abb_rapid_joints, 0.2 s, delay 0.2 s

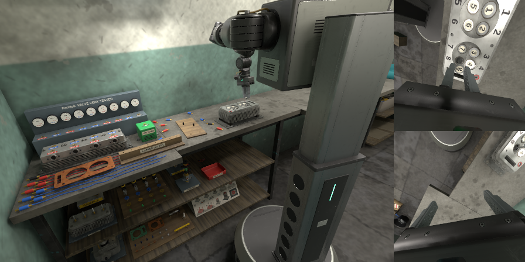R joints 123 35 -127 123 -62 14 -158, 450 -261 1102, 0 0 -100, 48 88 0, 110. L joints 91 -4 -116 69 -66 22 89, 519 10 946, -20 -5 -98, 95 25 -21, 22. Torso joints 839. Base. Camera -598 597 1341, 87 -19 -45, -24 -97 -6
T_ROB_R: MoveAbsJ [122.8,34.8,-126.7,123.3,-61.9,13.6,-158.3], vmax, fine, tool0;
T_ROB_R: g_MoveTo 110.0;
T_ROB_L: MoveAbsJ [90.7,-3.7,-115.9,68.9,-66.1,21.6,89.3], vmax, fine, tool0;
T_ROB_L: g_MoveTo 22.3;
Set_torso [839.1];
Set_base [0.0,0.0,0.0];

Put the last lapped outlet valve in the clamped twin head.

T_ROB_L: MoveAbsJ [87.8,-4.2,-116.7,67.7,-64.7,19.6,89.0], vmax, fine, tool0;
T_ROB_L: g_MoveTo 0.3;
Set_base [0.1,0.0,0.0];
